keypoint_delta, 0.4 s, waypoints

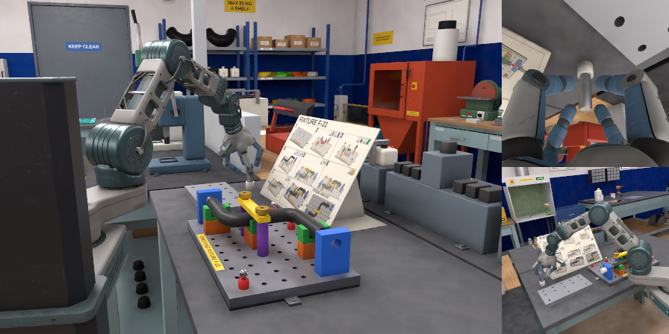R -16 313 1415, 25 87 43, -31 -35 89, 48, tips 0 -33 157, 33 0 157, 0 34 158, -34 0 157. Base. Camera 401, 0 22 98, 100 1 0

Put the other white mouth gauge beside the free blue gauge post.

R500546501501501495499497503t500499500i500500500m500501500r500500500 B500500500
